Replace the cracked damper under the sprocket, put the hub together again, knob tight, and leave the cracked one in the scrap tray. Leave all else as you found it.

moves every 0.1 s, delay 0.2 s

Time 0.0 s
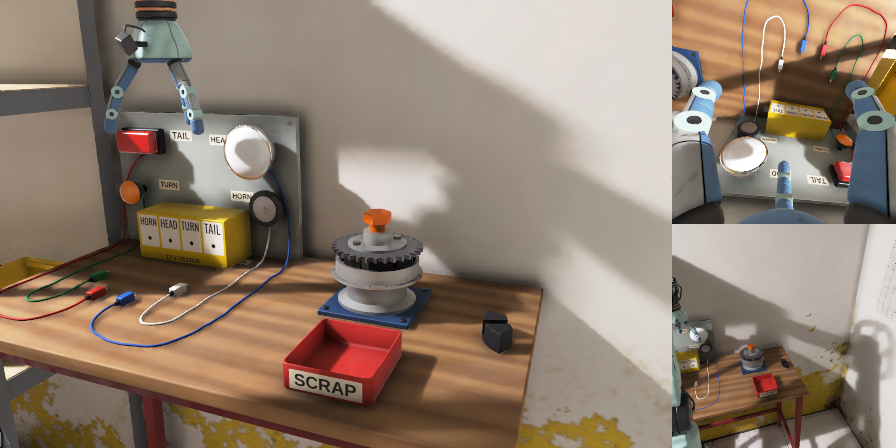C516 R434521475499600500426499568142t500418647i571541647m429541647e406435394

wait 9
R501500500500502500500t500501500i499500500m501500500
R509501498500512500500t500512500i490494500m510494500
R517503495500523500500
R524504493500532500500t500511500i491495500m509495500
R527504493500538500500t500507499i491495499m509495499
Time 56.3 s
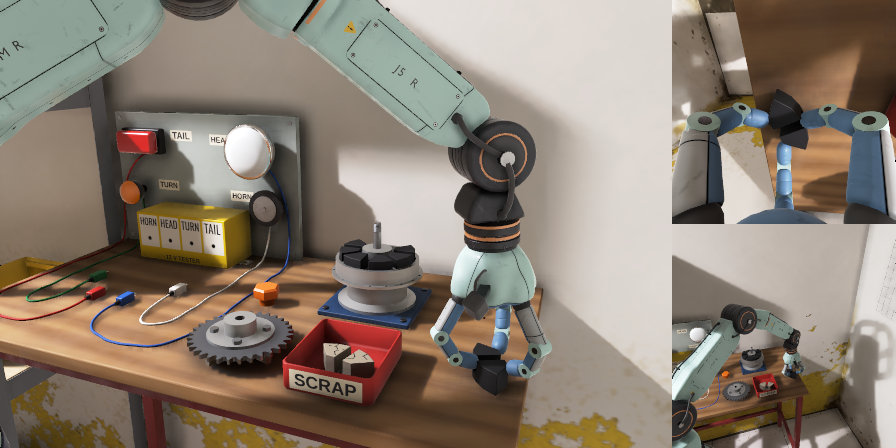C516 R546585399508600501444504583039t500474634i524514633m476514633e468474390

Rt500506497i489493494m511494494
Ri489495495
Rt500507497i489495495m511494495
hold
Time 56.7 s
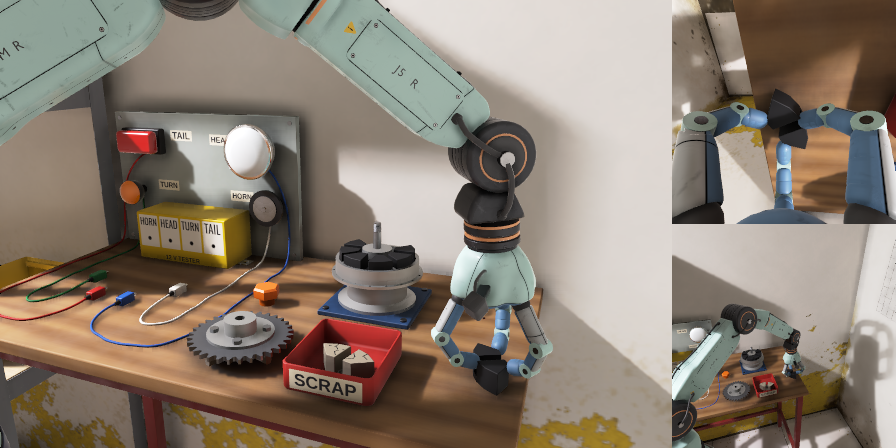C516 R546585399508600501444504583037t500472632i523512632m478512632e468474390

Rm511495495
R500498500
R500487500500501500500
R499475503500503500500
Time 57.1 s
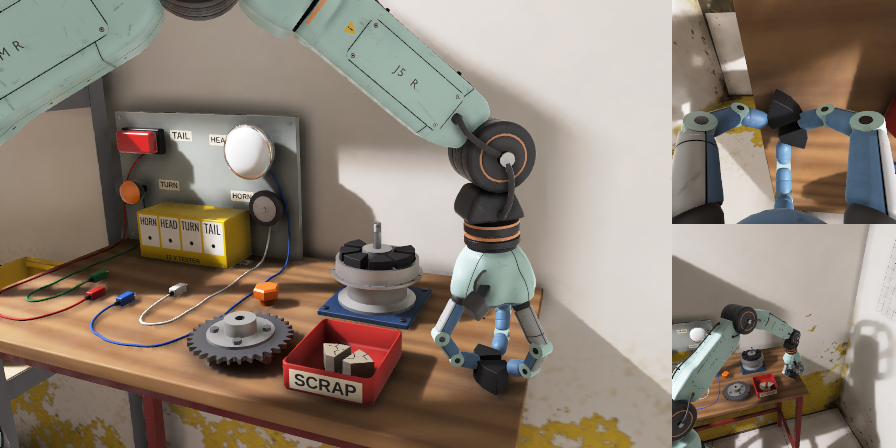C516 R546585399508600501444504583036t500472632i522512632m478512632e468474390

R494468511500510500500
R490467521501519501500
R487472528501526501500
R486479532501530502500
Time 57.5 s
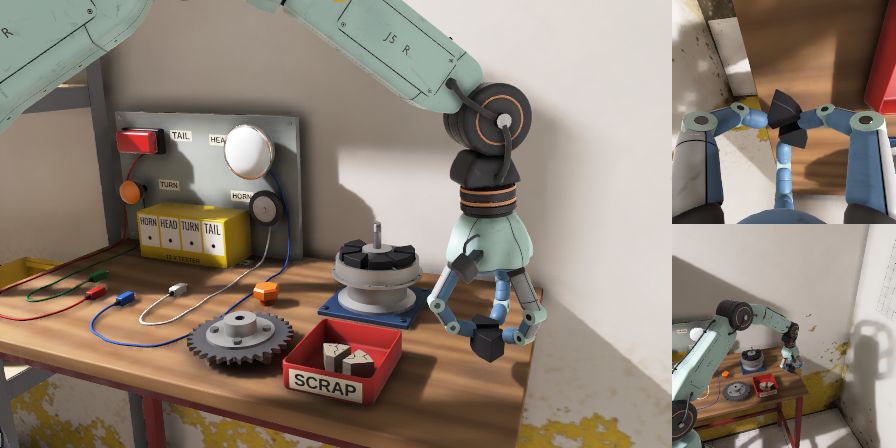C516 R545575402508600500453504588036t500472632i522512632m478512632e464470391

R485482533501531502500
R486482533501531501500
R485481533500532501500
R485482533500532501500
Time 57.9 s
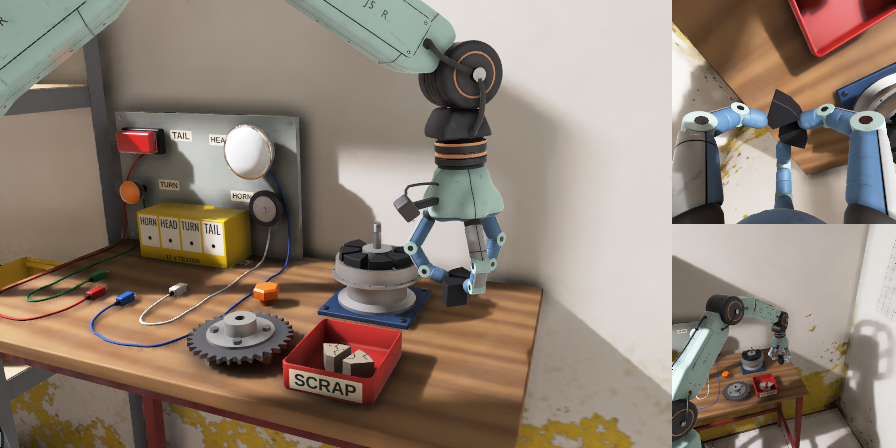C516 R538564418506600498502502600036t500472632i522512632m478512632e457464398

R486482533500532501500
R485482533500532501500
R485482533500532501500
R485482534500532500500
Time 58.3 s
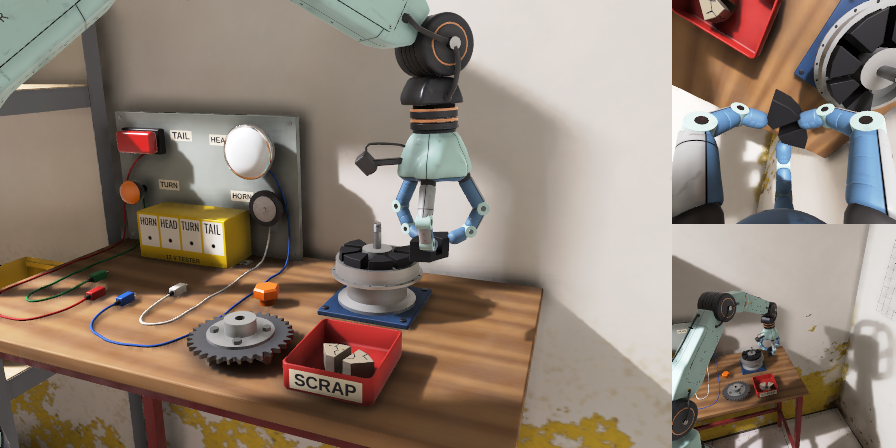C516 R532557430503600496542503591036t500472632i522512632m478512632e454463402

R485482533500532500500
R485481533499532500500
R486482533499531500500t500507498m511494494
R486484534499531500500
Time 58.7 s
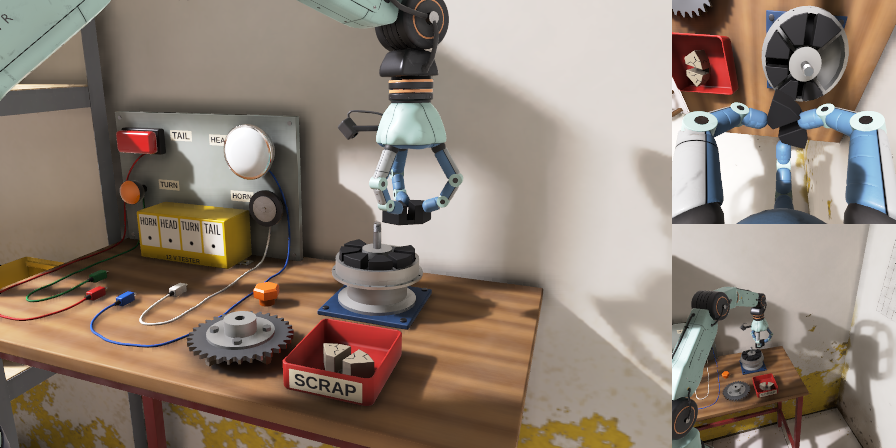C516 R524548446500600493582504557036t500472632i522512632m478512632e450463409

R486494530499529500500
R488506526499525499500
R494525515499515500500
R498539506
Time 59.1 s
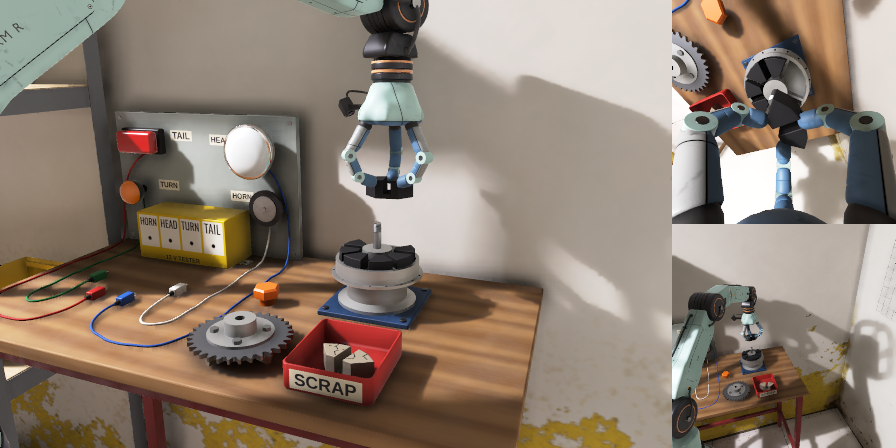C516 R519544458497600492598504522036t500472633i522512632m478512632e450465414

R500538501
R500526500
R500513500
R500505499
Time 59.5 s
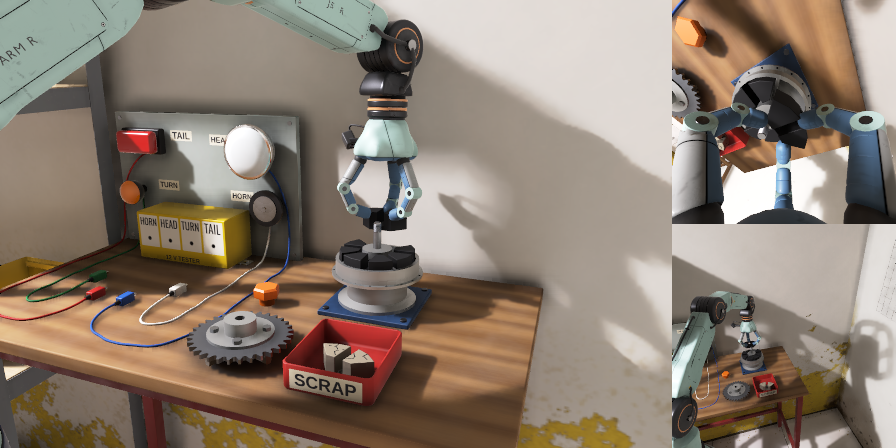C516 R518559461496600491599505513036t500472633i522512632m478512632e452470417

hold
hold
hold
hold
hold
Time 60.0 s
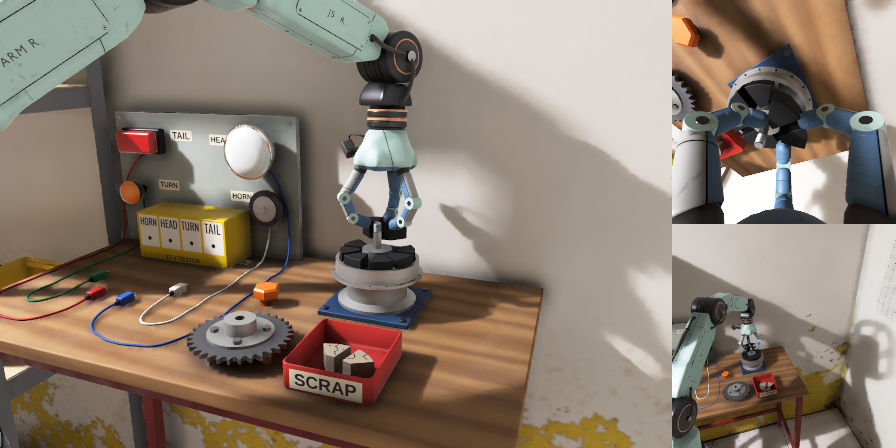C516 R518561461496600492599505513036t500472633i522512632m478512632e452471418

R501505500501499499500
R502511500501498499500
R501512500
R501510500
R500507500
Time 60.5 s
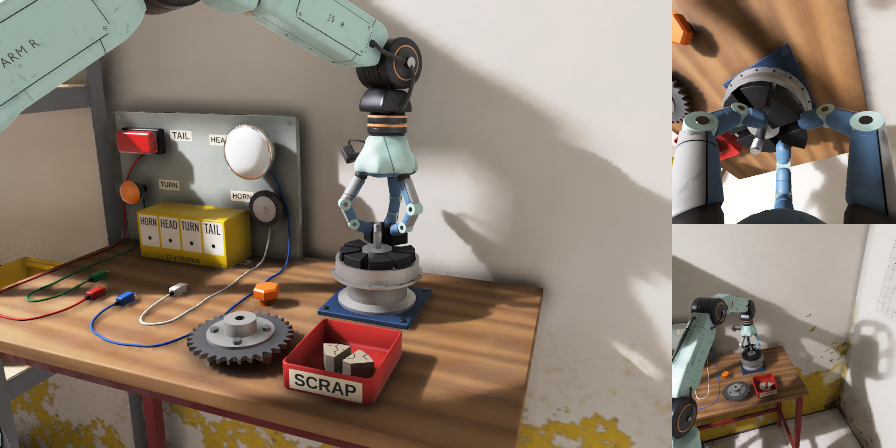C516 R518564461497600493599504515036t500472633i522512632m478512632e452472418

R500505500
R500503500
hold
hold
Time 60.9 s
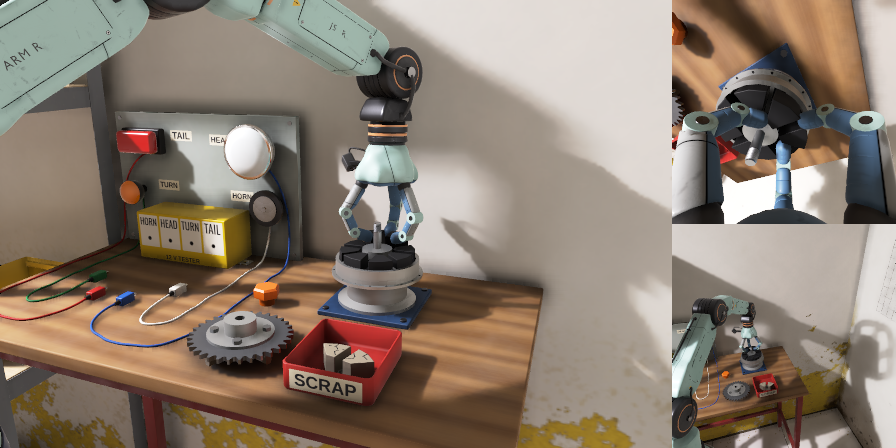C516 R518567461497600492599504515036t500472633i522512632m478512632e453473418

hold
R500502500t500512494i482491488m518489487
R500503500i482491489m517490488
Rt500504498i494497497m506496497
R500501500t500499500i502501501m499501500
Rt500496500i504502501m497502500
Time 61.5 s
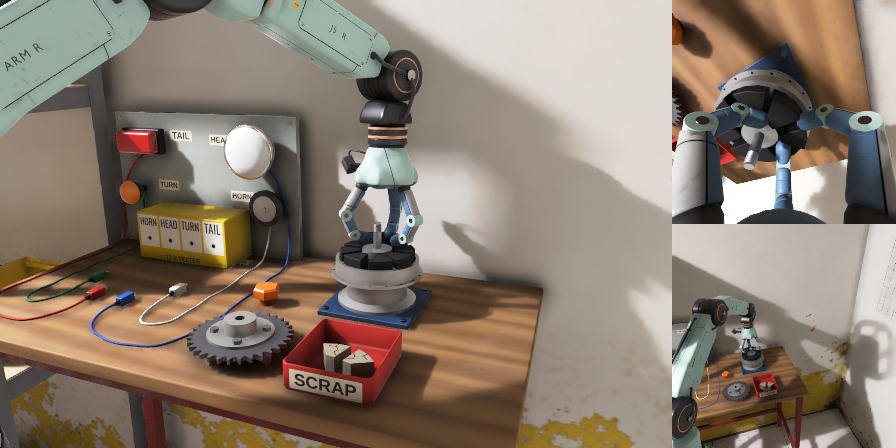C516 R518568461497600492599504515035t500473632i521512631m478512632e453473418

Rt500495500i505503501m496503500
hold
R500500501t500499500
R501491502m499501500
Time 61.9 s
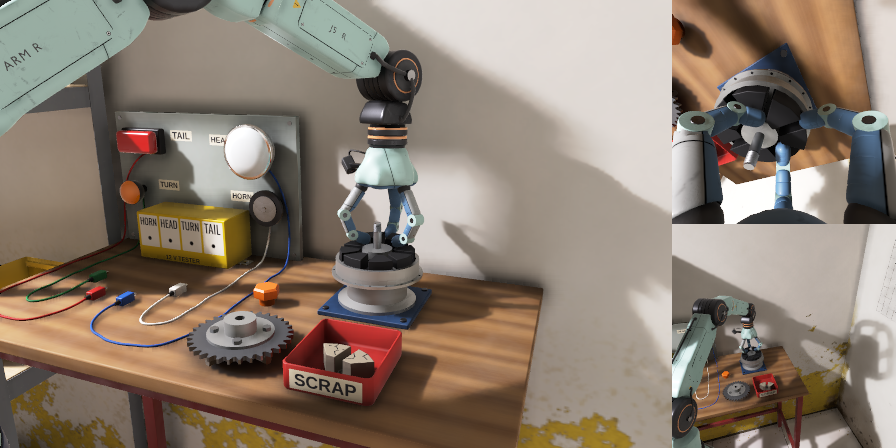C516 R519568461498600493599504515043t500468632i525514631m475513632e453473418

R501483504502501500500m499501500
R503488510505502498500
R505498514506502497500
R504507511505501498500m500501500
